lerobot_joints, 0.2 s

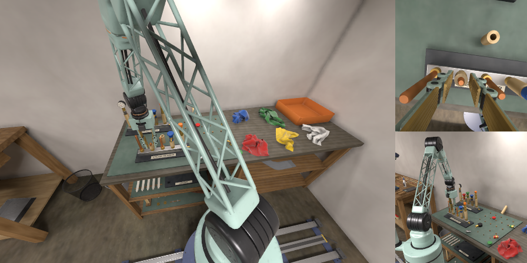R joints 5 36 119 0 26 31, 689 -61 116, 0 0 -100, -59 -81 0, 42. Torso joints 149. Base. Head -45 41. Camera 39 150 766, 53 -53 -66, -71 -70 0
{"j1.pos": 5.3, "j2.pos": 35.7, "j3.pos": 118.5, "j4.pos": -0.1, "j5.pos": 25.6, "j6.pos": 31.0, "grip.pos": 24, "t1.pos": 148.8, "forward.pos": 0.0, "left.pos": 0.0, "turn_left.pos": 0.0, "pan.pos": -45.4, "tilt.pos": 41.4}

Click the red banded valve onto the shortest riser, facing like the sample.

{"j1.pos": 5.3, "j2.pos": 33.6, "j3.pos": 117.8, "j4.pos": 0.0, "j5.pos": 28.5, "j6.pos": 30.9, "grip.pos": 24, "t1.pos": 148.8, "forward.pos": -0.1, "left.pos": -0.1, "turn_left.pos": 0.0, "pan.pos": -45.3, "tilt.pos": 41.4}
